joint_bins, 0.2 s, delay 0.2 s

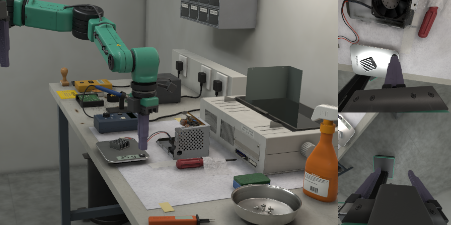R joints 120 59 -96 104 -70 106 -134, 372 -181 1105, 0 0 -100, 0 -100 0, 80. L joints 84 29 -100 73 89 -77 -75, 561 160 851, 0 0 -100, 87 -50 0, 0. Torso joints 752. Camera 1148 -1000 1327, -39 88 -28, 91 41 3

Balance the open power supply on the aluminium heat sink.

128 128 128 128 128 128 128 255 129 128 126 128 129 129 128 0 129
